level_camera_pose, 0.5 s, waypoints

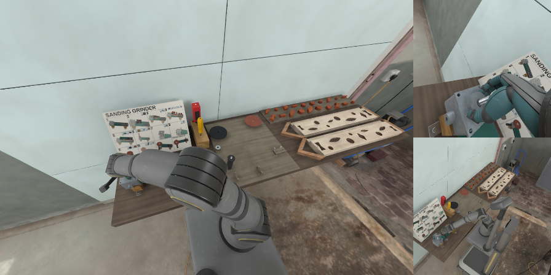R -353 562 274, -1 100 -1, -71 0 70, 36, tips 13 13 104, 17 61 105, 3 62 105. Base. Camera 675, 0 76 65, 100 0 0
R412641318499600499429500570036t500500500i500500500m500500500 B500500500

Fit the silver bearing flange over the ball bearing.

R412640318499600499429500570045t500494500i500507500m500506500
